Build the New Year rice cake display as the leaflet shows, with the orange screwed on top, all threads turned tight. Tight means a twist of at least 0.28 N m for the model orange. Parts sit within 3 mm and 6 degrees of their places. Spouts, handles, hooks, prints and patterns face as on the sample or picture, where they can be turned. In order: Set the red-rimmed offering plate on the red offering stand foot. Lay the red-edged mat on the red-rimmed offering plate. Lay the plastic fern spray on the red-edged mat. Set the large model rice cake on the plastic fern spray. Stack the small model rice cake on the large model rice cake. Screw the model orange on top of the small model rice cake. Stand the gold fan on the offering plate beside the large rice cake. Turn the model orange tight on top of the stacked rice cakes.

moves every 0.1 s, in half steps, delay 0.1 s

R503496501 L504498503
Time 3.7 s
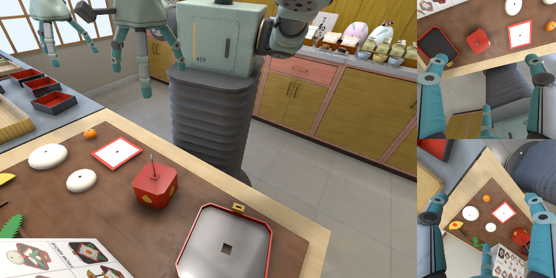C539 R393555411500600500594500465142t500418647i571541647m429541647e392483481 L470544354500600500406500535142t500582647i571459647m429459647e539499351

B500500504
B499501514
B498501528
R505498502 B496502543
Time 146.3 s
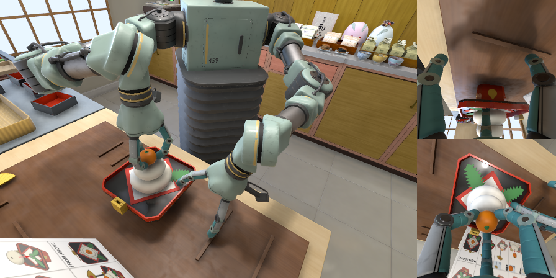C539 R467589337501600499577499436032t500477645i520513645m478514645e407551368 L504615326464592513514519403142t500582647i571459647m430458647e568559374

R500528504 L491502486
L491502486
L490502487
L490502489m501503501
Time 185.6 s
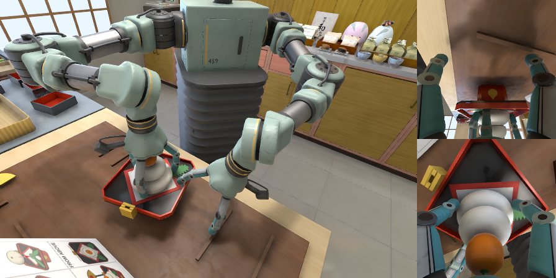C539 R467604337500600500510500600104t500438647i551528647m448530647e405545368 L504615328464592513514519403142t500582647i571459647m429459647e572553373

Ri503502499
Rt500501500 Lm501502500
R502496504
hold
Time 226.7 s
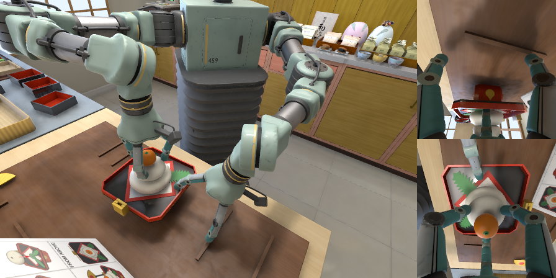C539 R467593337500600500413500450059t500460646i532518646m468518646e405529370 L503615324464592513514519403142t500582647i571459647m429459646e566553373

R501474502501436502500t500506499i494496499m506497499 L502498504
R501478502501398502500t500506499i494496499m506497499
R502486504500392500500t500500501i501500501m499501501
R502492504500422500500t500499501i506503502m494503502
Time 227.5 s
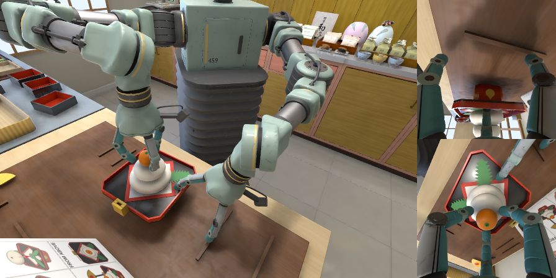C539 R467589337500600500459500409053t500465646i530517647m471517646e405525370 L503615324464592513514520403142t500582647i571459647m429460647e566552373

R501496502500468500500 L502496504500500500500
R501496502500436500500 Lm502501501
R501496502500406500500
R502496504500396500500
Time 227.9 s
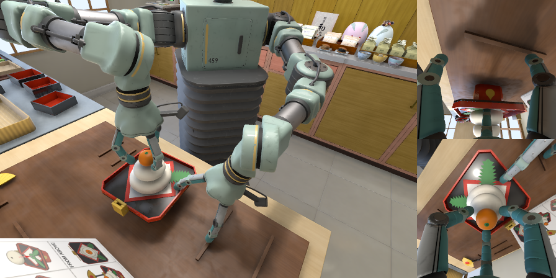C539 R467589336500600500477500403053t500466647i530517647m470517646e405524370 L503615324464592514514520403142t500582647i571459647m429460647e565552373

R502496504500402500500
R502496504500416500500
R502498504500444500500 Lm502500501
hold
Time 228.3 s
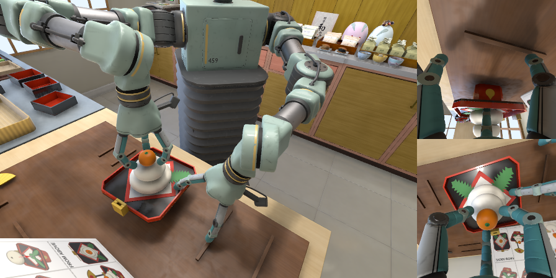C539 R467589337500600500529500404053t500466647i530517647m470517646e405522371 L503615324464592514514520403142t500582647i571459647m430460647e565552373

hold
Lm501500500
hold
R501496502498500501500
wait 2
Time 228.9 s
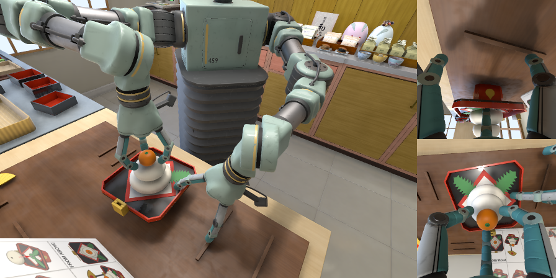C539 R467589337500600500537500407053t500466647i530517647m470517646e405522371 L503615324464592514514520403142t500582647i571459647m430459647e565552373

hold
Rt500505500i496498500m504498500 L503492505m500501500
L503486505
R502498504t500505500i496498500 L504476505
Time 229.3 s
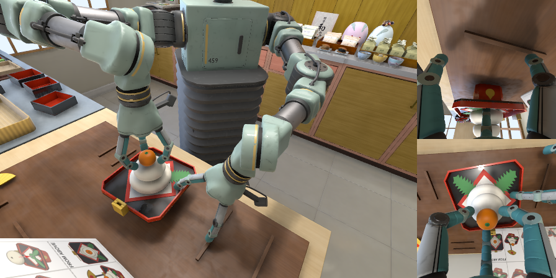C539 R467589336500600500537500407049t500468647i528516647m472516646e405522371 L503614324464592514514520403142t500582647i571459647m430460647e565552373

R502500504500506500500t500505500i496498500m504498500 L509470505m499499500
R502502504500532500500t500505500i496498500m504498500 L518472509
R501502502500566500500t500505500i496498500 L529476515
R501502502500606500500t500501500i500500499m504498500 L542484520
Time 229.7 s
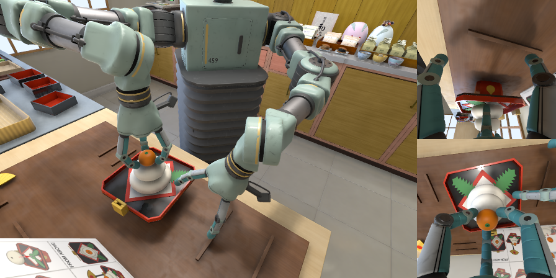C539 R467589337500600500529500404039t500474647i525514647m476514646e405522371 L504611324464592513514520403142t500582647i571459647m429459647e567550373

R503502501500634500500i500501500 L551490525
R503504501500650500500m501499500 L552498527
R503504501500656500500t500515494i482490493m514491493 L548504526
R502504504500658500500t500529486i467481481m529482481 L534514522
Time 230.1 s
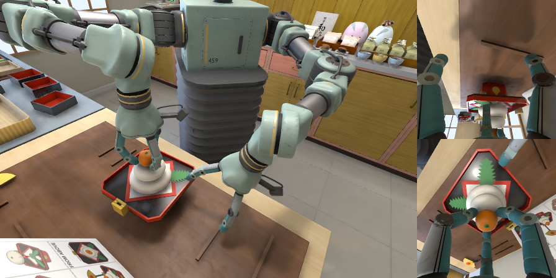C539 R467590336500600500459500409038t500473647i525514647m478513646e405525370 L512610328464592513514519403142t500582647i571459647m429459647e578549374

R501502502500660500500t500533482i464479475m534479475 L522520519
R501502502499660498500t500534480i463479472m536478472 L510524513
R499502503498660501500t500532481i465479474m535478473 L502522510
R499504503498660501500t500527486i470483481m528480481 L498516505
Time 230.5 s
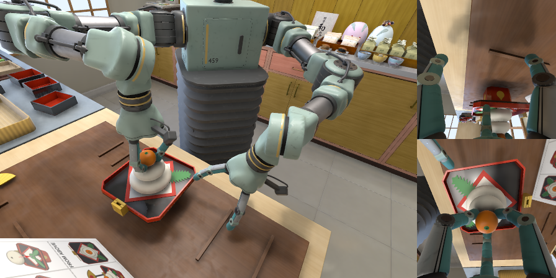C539 R467591336500600500404500474031t500477646i521512645m481513645e405529370 L515613330464592513514520403142t500582647i571459647m429459647e583551375

R499504503500658500500 L494510507
R501506502500644500500t500530483i466481476m530477477 L492508506
R501506502500622500500t500532480i463479472m533475472 L491506509m504502501
R501506502500582500500t500534479i462478470m535475470 Lm505502501
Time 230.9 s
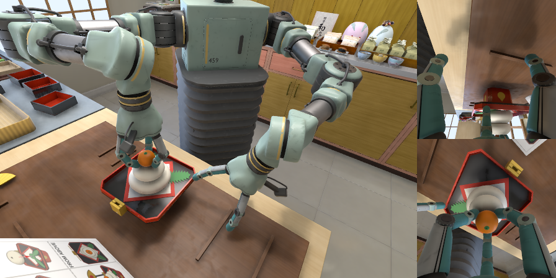C539 R467591336500600500416500555031t500477646i522512645m481513645e404533369 L515614330462592514514520403142t500582647i571459647m426458646e584553375

Lm505502502
Ri461479470m534474471 Lm505502502
R501498502500496500500 L501498502500500500500
Lm506503503
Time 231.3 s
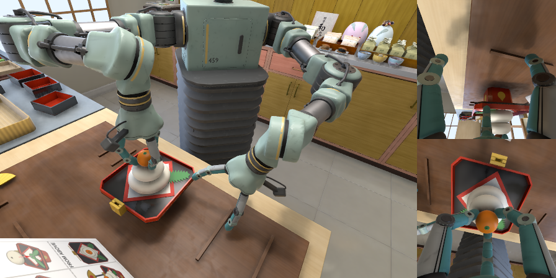C539 R466591337500600500434500575031t500477646i522512645m481514645e404535369 L514614331462591514514521403142t500582647i571459647m427458645e584553375

hold
Lm506502503
Lm506503503
R503500503500500500500 Lm506503503
R503510503500508500500m534473470 Lm507503502
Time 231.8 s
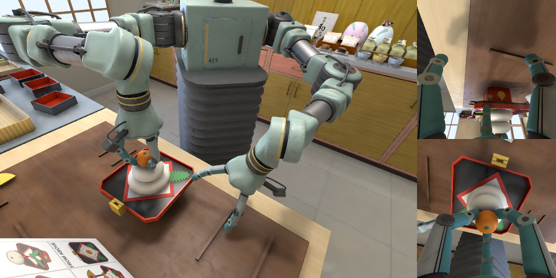C539 R466591336500600500432500573031t500477646i521512645m481513645e404534369 L514614330461591514514521403142t500582647i571459647m428459646e584553375

R506518504500520500500
R506520504500530500500 Lm507502502
R503520503503538501500i462478470m536477471
R503520503503544501500
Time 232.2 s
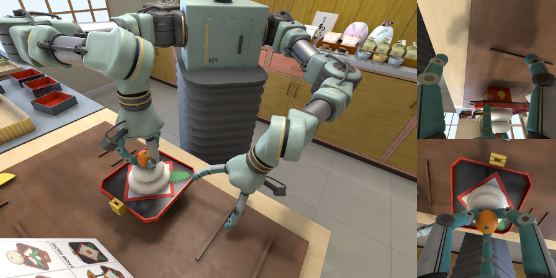C539 R466591337500600499438501578031t500477646i522512645m481513645e404535369 L514613331461591514514521403142t500582647i571459647m429460646e584553375

R503520501503544501500
R501520502500538500500
R499520503500528500500
R499520503502520499500 Lm506501503
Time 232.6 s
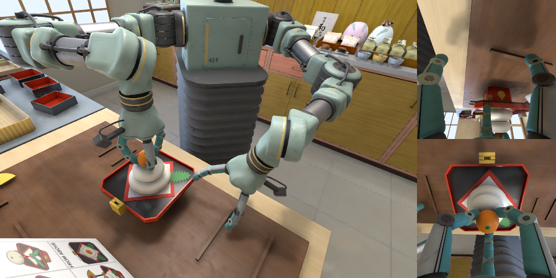C539 R467591336499600500457500590032t500478645i524511645m484516644e405536368 L514614330461591514514521403142t500582647i571459647m429460646e584553375

R499520503502518499500 Lm506500503
R499520503502518499500
R499520503502518499500 Lm506500502
R499520503502516499500
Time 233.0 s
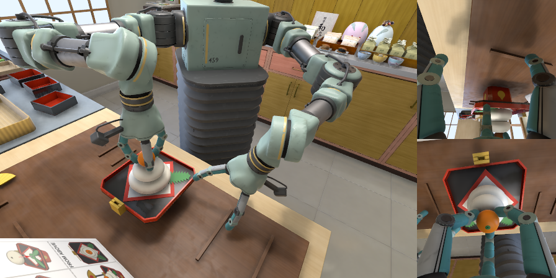C539 R467591336499600499466500594032t500478645i525510645m485517644e405536368 L515613330461591514515521403142t500582647i571459647m429460647e584553375

R499520503501516497500
R497520503501516497500
R497520503501518497500 Lm506499501
R497520503502518499500
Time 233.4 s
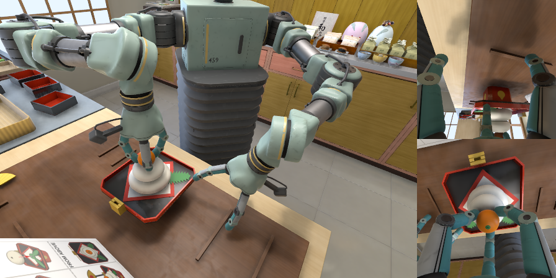C539 R467591336499600499474501597032t500478645i525510645m486517644e405537368 L515613330461591514515521403142t500582647i571459647m429460647e584553375

R499520503502520499500
R499520503502528499500
R497520503501536497500
R497520503501538497500
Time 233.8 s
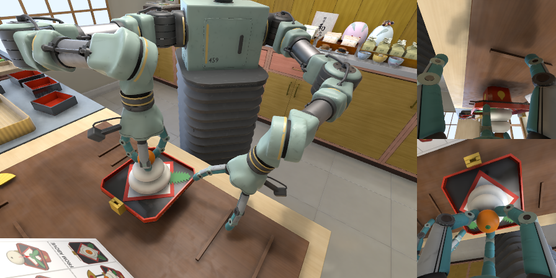C539 R467591336499600499484501599032t500478645i526509645m486517644e405537368 L515614330461591514515521403142t500582647i571459647m429459647e584553375

R497520503501534497500
hold
R497520503502514499500
hold
